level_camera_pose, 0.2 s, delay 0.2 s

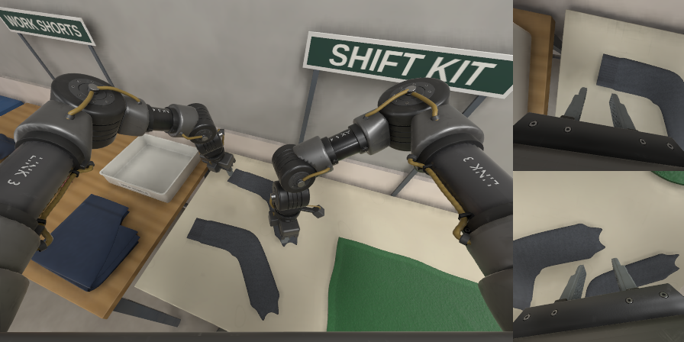R 80 623 278, 0 100 0, 17 0 -99, 48. L -124 621 522, 10 97 24, 92 0 -40, 42. Base. Head 0 50. Camera 1550, 0 77 64, 100 0 0
R520656320500600500517500401048 L469655381510597524592500460042 B500500500 E500500

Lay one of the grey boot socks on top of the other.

R521658320500600500516500401048 L470658382511596525592500460042
